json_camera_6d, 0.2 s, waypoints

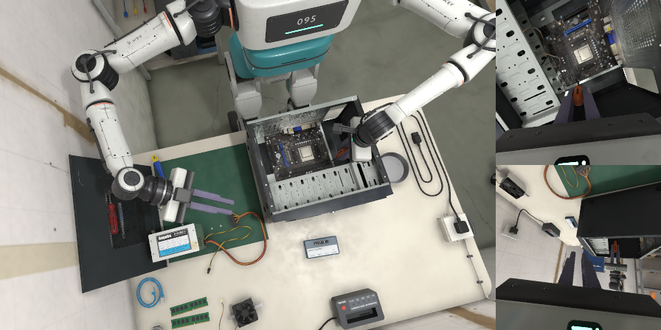R -55 113 777, 84 27 47, 19 -96 22, 16. L 321 -40 984, -4 24 97, 3 -97 24, 20. Base. Camera 1802, -1 -22 -97
{"right": {"position": [-0.055, 0.113, 0.777], "rotation": [-0.510, 0.096, 0.855, 0.186, -0.958, 0.218], "gripper": 0.016}, "left": {"position": [0.321, -0.040, 0.984], "rotation": [-0.999, -0.041, -0.035, 0.031, -0.971, 0.238], "gripper": 0.020}, "base": [0.000, 0.000, 0.000]}

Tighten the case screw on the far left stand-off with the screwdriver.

{"right": {"position": [-0.055, 0.113, 0.777], "rotation": [-0.510, 0.095, 0.855, 0.186, -0.958, 0.218], "gripper": 0.016}, "left": {"position": [0.322, -0.039, 0.985], "rotation": [-0.986, -0.168, -0.001, 0.163, -0.957, 0.238], "gripper": 0.000}, "base": [0.000, 0.000, 0.000]}
